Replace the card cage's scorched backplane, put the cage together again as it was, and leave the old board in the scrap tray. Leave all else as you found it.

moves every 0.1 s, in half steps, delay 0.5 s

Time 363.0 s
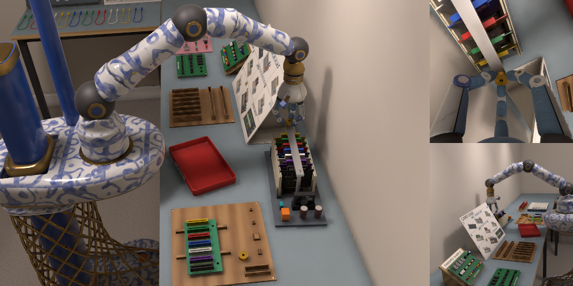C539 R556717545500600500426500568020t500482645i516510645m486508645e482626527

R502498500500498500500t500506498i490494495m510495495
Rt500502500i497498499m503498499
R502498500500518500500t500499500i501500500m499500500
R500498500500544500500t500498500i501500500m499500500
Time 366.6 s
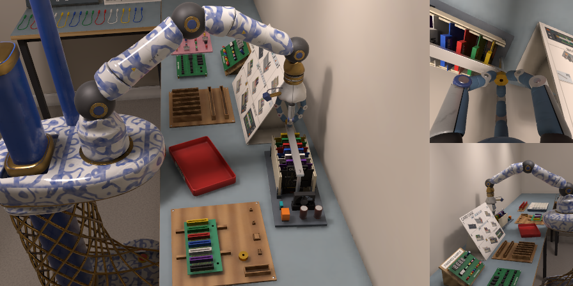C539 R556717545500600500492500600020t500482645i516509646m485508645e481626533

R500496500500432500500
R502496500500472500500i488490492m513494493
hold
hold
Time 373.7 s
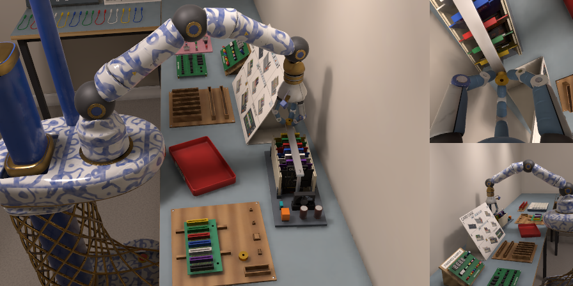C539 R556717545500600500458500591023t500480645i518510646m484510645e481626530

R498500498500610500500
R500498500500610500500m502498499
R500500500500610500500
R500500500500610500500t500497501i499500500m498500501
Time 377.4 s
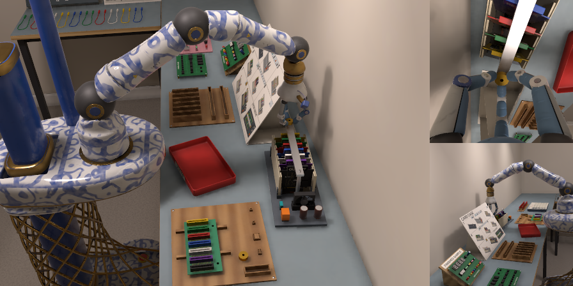C539 R556717545500600500403500523019t500482645i515510645m486509645e483626525

R502498498500520500500t500499500i501500500m499500500
R500498498500546500500t500499500i501501500m499501500
R500498500500576500500t500499500
R500500500500596500500t500499500
R500500500500608500500
R500500500500610500500
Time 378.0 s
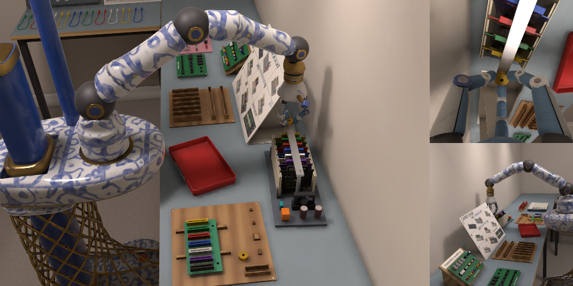C539 R556717545500600500403500524022t500481645i516511646m485509645e483626525

R500500500498610500500
R500500500498610500500t500501500
R500500500500610500500
R498500498500610500500e493504530
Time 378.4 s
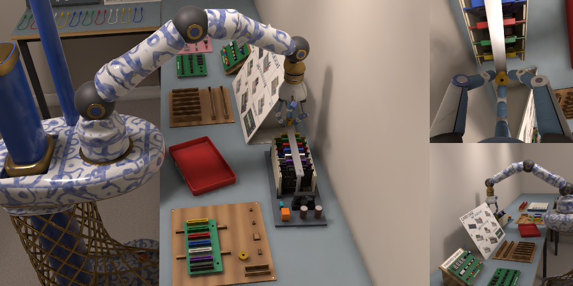C539 R556717545500600500432500573025t500480645i518512646m484511646e482626528

R498500498500610500500
R500500502500610500500
R502500500500610500500
R500500500498610500500
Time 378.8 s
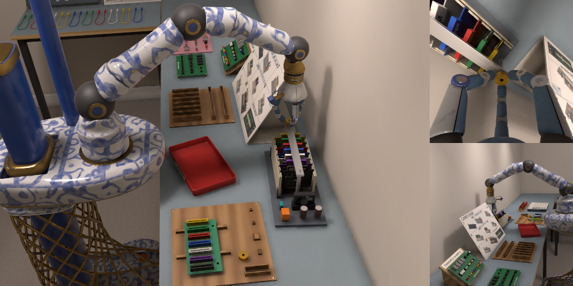C539 R556717545500600500505500600024t500480645i518512646m484510645e481626533

R500500500498610500500m500499500
R500500500500604500500t500498501i502500501m500499501
R500500498500568500500t500501500i499498500m501499500
R500498498500528500500t500506498i492494497m507495497
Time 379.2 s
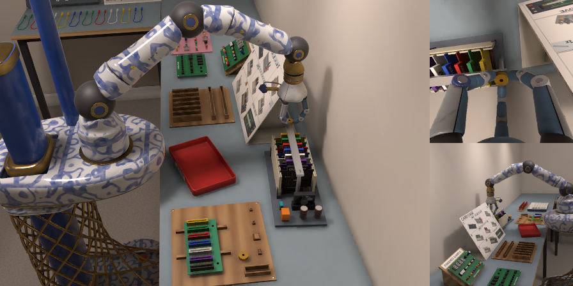C539 R556717545500600500574500567024t500480645i517512646m484511645e480627538

R500498500500500500500t500511496i486491493m512492493
R500498500500480500500t500507497i491495495m509494495
R500498500500442500500t500508497i492495496m509494496
R500498500500408500500e501494486
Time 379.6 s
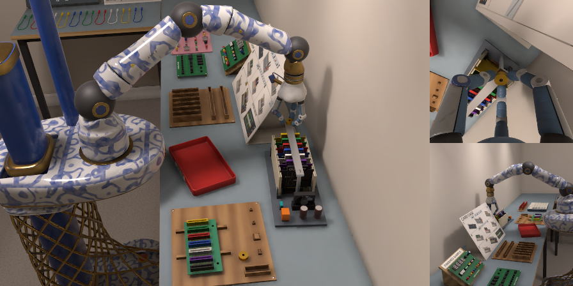C539 R556717545500600500600500499025t500479646i518511646m484510646e479629542

R500498500500388500500i492493496m510494495
R498498500502384500500t500510496i491492495m512494494
R498498498502386500500t500511495i489491494m514493493
R500498498500386500500t500511495i488491493m514492492
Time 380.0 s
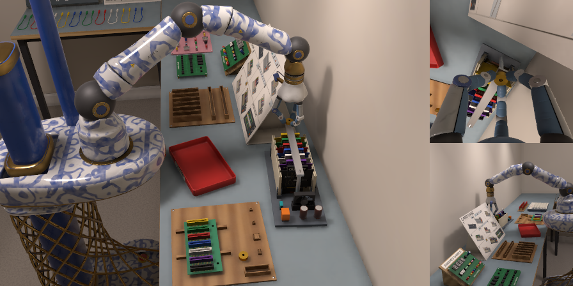C539 R556717545500600500600500504020t500481646i514510645m485509645e479628541

R500498500500386500500e506496480
R500498500500384500500
R500498500500384500500
R500498498500384500500
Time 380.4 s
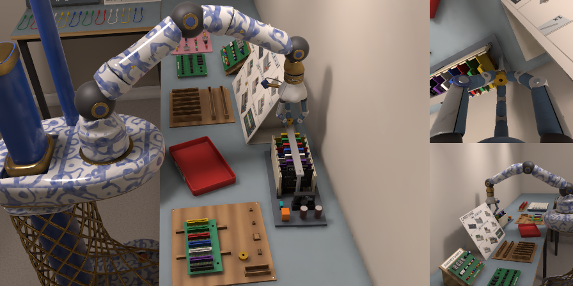C539 R556717545500600500568500574019t500482646i515510645m485509646e480627536

R500498498502386500500
R500498498502386500500
R502498498500384500500e506502480
R502498500500392500500
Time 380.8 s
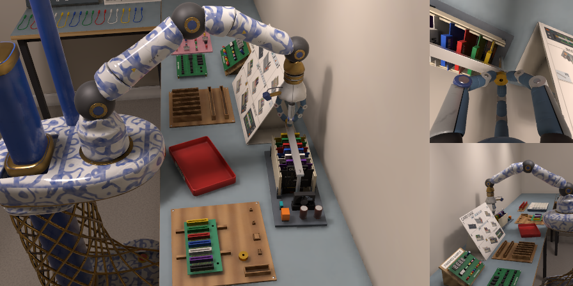C539 R556717545500600500492500600019t500482646i515510645m486509645e481626531

R502498500500430500500i488489492m513491492
hold
hold
hold
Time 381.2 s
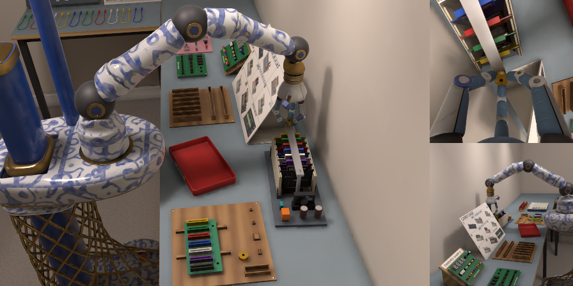C539 R556717545500600500421500562019t500482645i515510645m486509645e482626526

R500500500500500500500
hold
hold
hold
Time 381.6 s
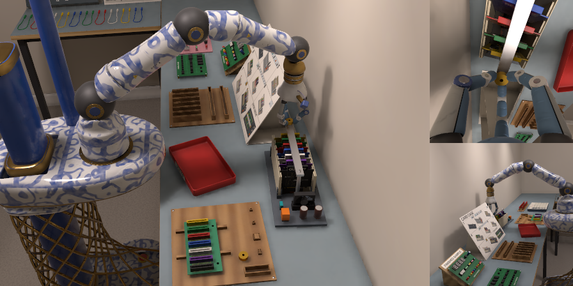C539 R556717545500600500403500524019t500482645i515510645m486509645e483626525

R500500500500500500500
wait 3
R502498500500498500500t500508497i492492495m509494495
R502498498500500500500t500502499i498498499m503498499
R502498498500520500500t500499500i501500500m499500500
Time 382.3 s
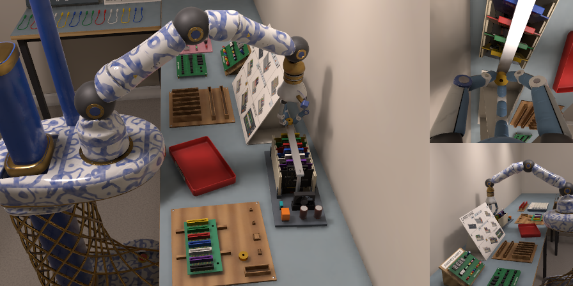C539 R555717545500600500403500524019t500482645i515510645m486509645e483626525

R502498498500544500500t500498500i501500500m499500500
R502498500500574500500t500498500i501500500m499500500
R500500500500598500500
R500500500500608500500i500501499m500500499
R500500500500610500500
R500500500498610500500
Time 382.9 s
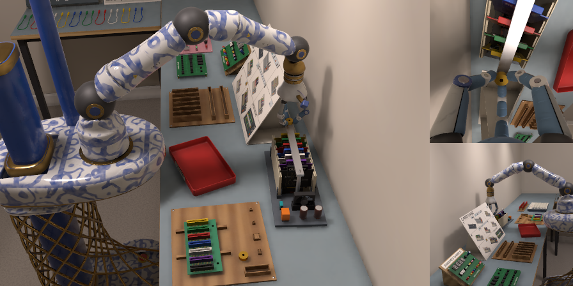C539 R556717545500600500405500532023t500481646i516511646m484511646e483626525

R498500500498610500500
R500500500500610500500
R500500500500610500500e493506530
R500500500500610500500
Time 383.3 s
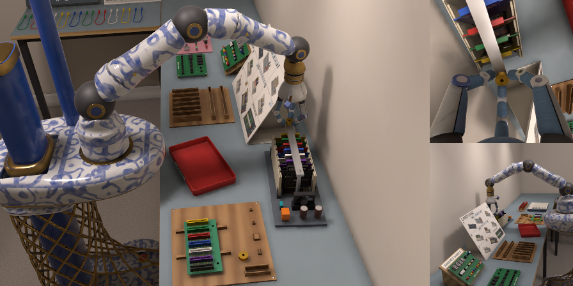C539 R556717545500600500447500585025t500479646i518511646m484511646e482626529

R500500500498610500500m498500500
R500500498498610500500t500499500i501500501m498500501
R500500500500610500500
R500500500500610500500
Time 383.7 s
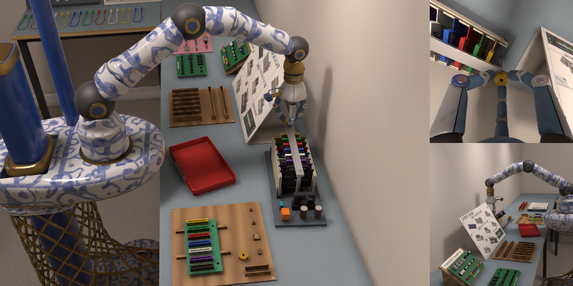C539 R556717545500600500524500597025t500479646i518512645m484511645e481626534

R498500500500604500500t500501501i500499501m501499501
R500500498500568500500t500503501i497497501m503498501
R500498500500530500500t500504500m503498500
R500498500500500500500t500503499i496497498m504497498
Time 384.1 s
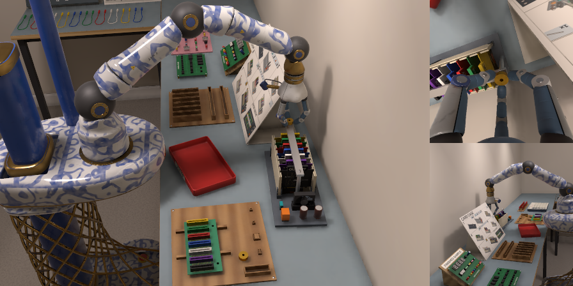C539 R556717545500600500586500551027t500479646i518512646m482511646e479628539

R500500500500480500500t500507497i491495495m508495495
R500500498500442500500t500510495i487492492m513493493
R500498498500406500500t500510495e501494488
R500498500500388500500t500509496i490493495m510495495
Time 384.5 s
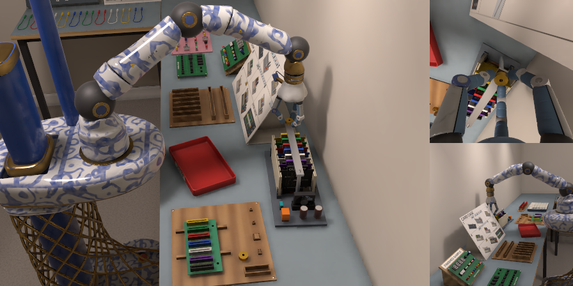C539 R556717545500600500600500494024t500480647i518510647m483510647e479629542

R500498500500386500500t500510496i488492494m511493495
R500496500502386500500t500511495i487491493m513492493
R500498500502384500500t500512495i486490492
R500498500500384500500
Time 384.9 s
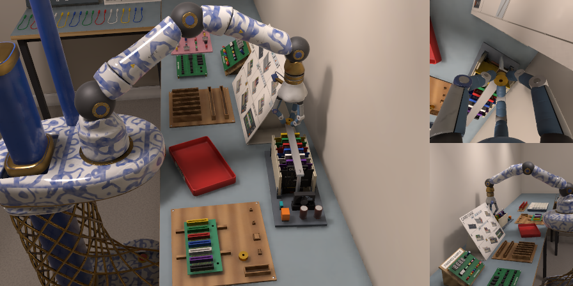C539 R556717545500600500598500520020t500481646i515510646m485508645e479628540

R500498498500384500500
R500498498502386500500
R500498498502386500500e504496480
R500498500500386500500
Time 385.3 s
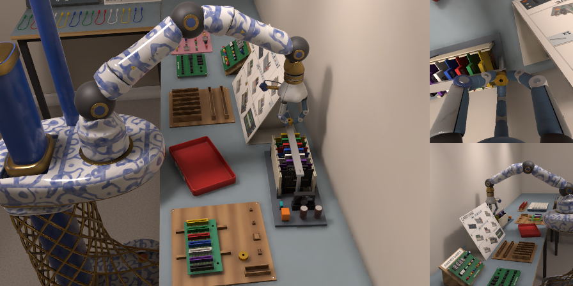C539 R556717545500600500552500586020t500482646i515510646m486509646e480626535

R500498500500384500500
R502498500500384500500
R500498500502392500500
R500498500502432500500
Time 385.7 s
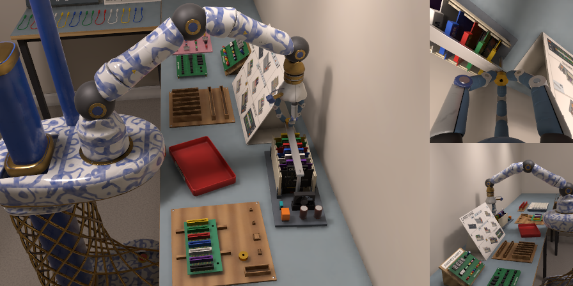C539 R556717545500600500472500596019t500482646i515510646m486509646e482626530

R502498500500474500500m512490493
R502500500
hold
R500500500500500500500
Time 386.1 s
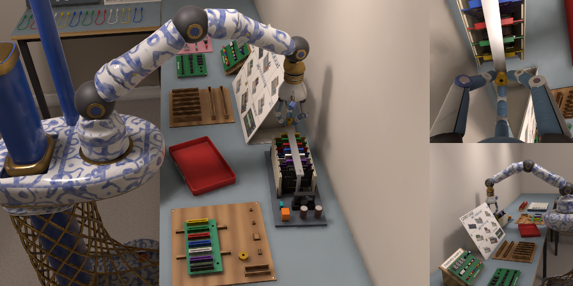C539 R556717545500600500410500544019t500482646i516510646m486510646e483626525

hold
hold
hold
R500500500500500500500
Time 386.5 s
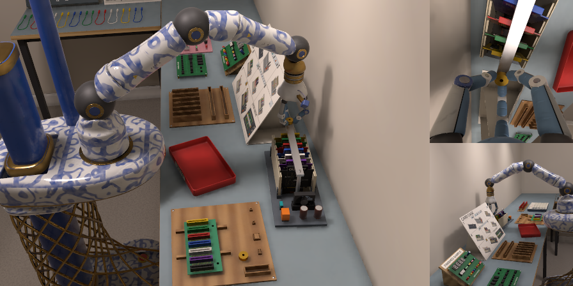C539 R556717545500600500403500524019t500482646i516510646m486510646e483626524

hold
hold
hold
Rt500511495i487490492m511490493
R502500500500498500500t500505498i494495497m505495497
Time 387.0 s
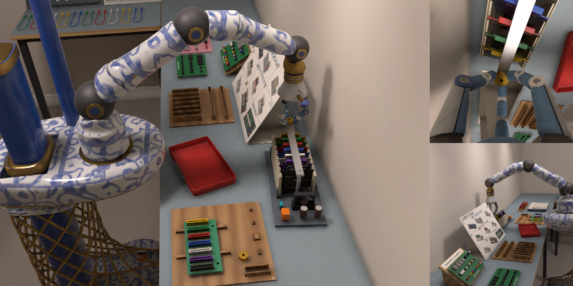C539 R556717545500600500403500523019t500482646i516510646m486509646e483626524

R502500500500500500500t500499500i500500501m500501500
R502500498500520498500i501500500m499501500
R500500498500546498500t500498500i501501500m499500500
R500500500500574500500t500498500i501500499m498500500
R500500500500596500500t500497500i502501499
R500500500500608500500t500498500m498501500
R500498498500610500500
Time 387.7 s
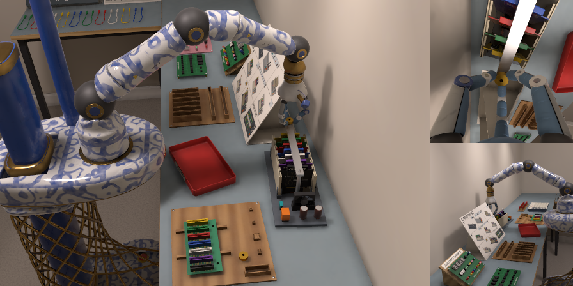C539 R556717545500600500403500524022t500481646i517511647m485511646e483626524

R500498498500610500500m498501500
R500500500500610500500t500499500m498500500
R500500500500610500500
R500500500498610500500e495506530
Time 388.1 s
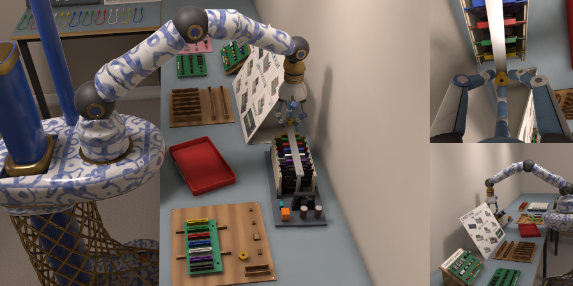C539 R556717545500600500431500573027t500478646i519511646m483511646e482625528

R500500500498610502500m499500500
R500500500500610500500
R500500498500610500500
R498500498500610500500
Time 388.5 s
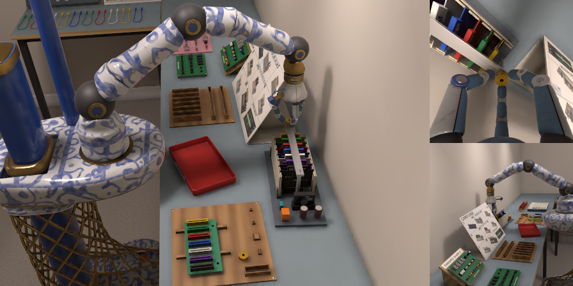C539 R556717545500600500504500600029t500477646i519512646m481512646e481626532

R500500500500610500500e494510528
R500500498498604500500t500502500i499499500m502499500
R500500500498568500500t500504500i497498500m504498500
R500500500500528500500t500504500
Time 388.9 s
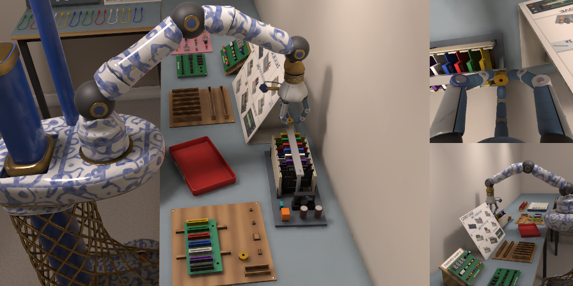C539 R556717545500600500574500567030t500477646i520512646m480512646e480627537

R500498500500500500500t500504500i497498500m503498500
R500498500500480500500t500501499i499499499m501499499
R500500500500442500500t500506497i494496497m507496496
R500500498502406500500t500510495i488493494m513492493
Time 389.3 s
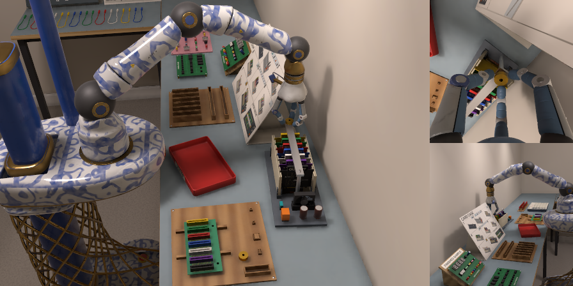C539 R556717545500600500600500499028t500478646i519512646m481511646e479629542

R500498500502388500500t500512495i487492493m514492493
R498498500500386500500m513492493
R500500500500384500500
R500500500500386500500m512492493
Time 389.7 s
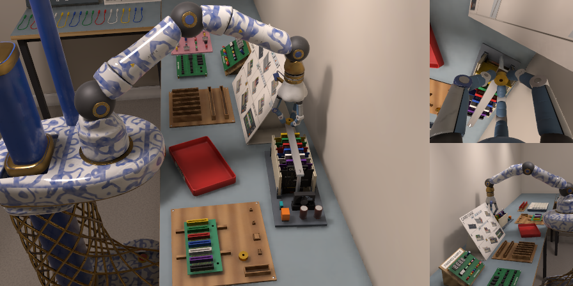C539 R556717545500600500600500503023t500480646i516510646m484510646e479628541

R500498500502384500500e504496480
R500498500502384500500
R500498500500384500500
R500500500500386500500
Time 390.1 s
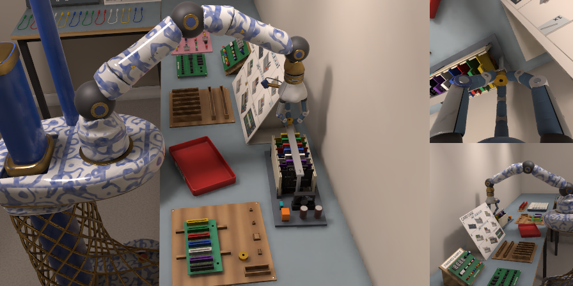C539 R556717545500600500568500573019t500482646i515509645m486509645e480626535

R500498500500386500500
R500498500500386500500
R500498500500386500500
R500500500502392500500
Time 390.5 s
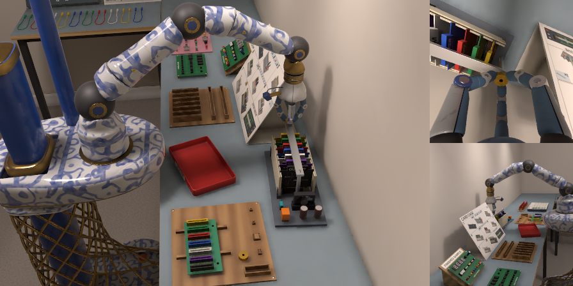C539 R556717545500600500491500600019t500482646i515509645m486509645e481626531

R500498500502432500500
R500496500500474500500i488491493m511491493
hold
R500498500500500500500
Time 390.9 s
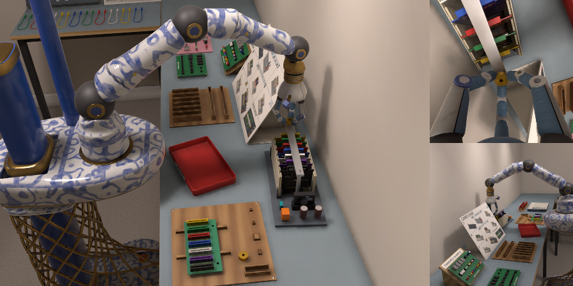C539 R556717545500600500421500561019t500482646i515510645m486509645e483626525

hold
hold
R500488500
R498478496500502500500
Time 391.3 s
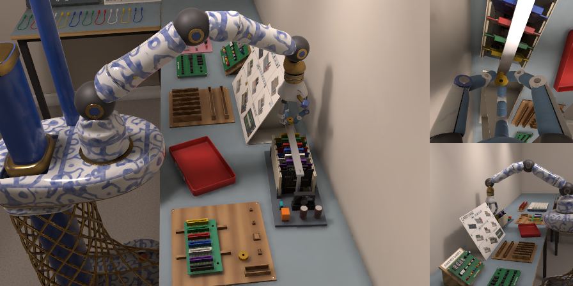C539 R556716545500600500403500524019t500482646i515509645m486509645e483626523

R489474483500516500500
R479478468500532500500e476466496
R468486449500540500500
R462498436500540500500
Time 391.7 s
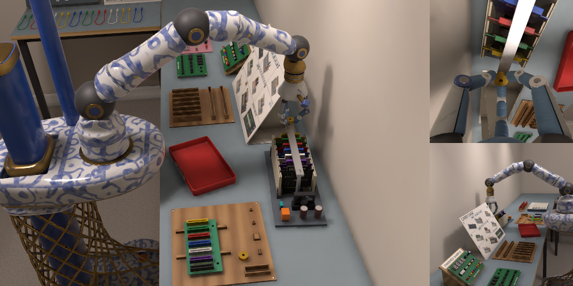C539 R556716545500600500403500524019t500482646i515509645m486509645e483625523

R454508426500540500500
R451514421500540500500
R449518421500540502500
R449520419498538502500
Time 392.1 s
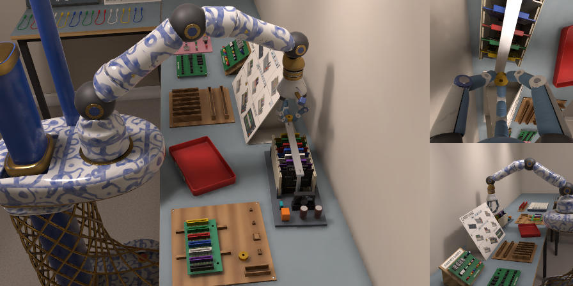C539 R553711541500600500408500538019t500482646i515509645m485509645e478619522

R449524415498540502500t500512494i489491493m511492494
R447528415500540500500
R447530415500540500500
R447532415500540502500
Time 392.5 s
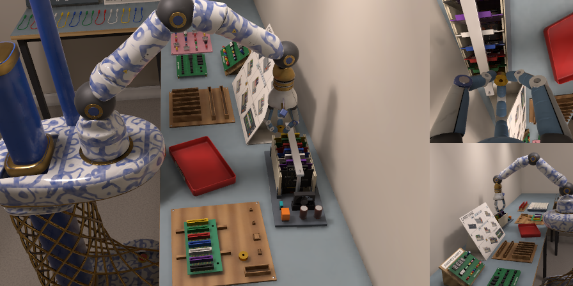C539 R544713525501600501423500564019t500482646i515509645m485509645e472611516

R447534417500540502500
R447536417500538500500
R449538419498538500500e502502478
R451542421498540502500e508508479
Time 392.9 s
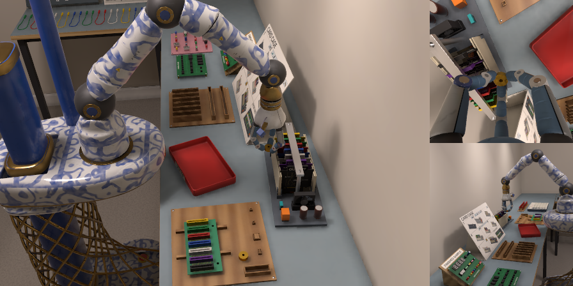C539 R533719508501600500444500583019t500482646i515509645m485509645e468607510

R454546428500540502500e512514473
R456550432500540500500
R465554445498538500500
R474560459498534500500
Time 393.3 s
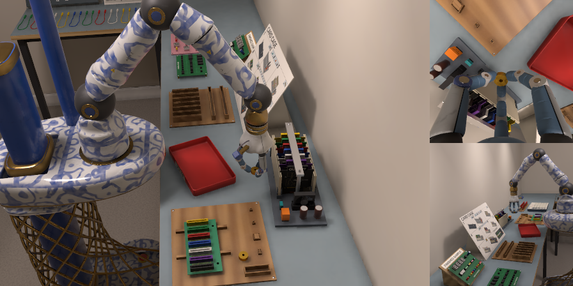C539 R522727490501600501470500595019t500482646i515509645m485509645e467606504

R486558479500522500500
R495552493
R500532500
Ri490491494m510491494
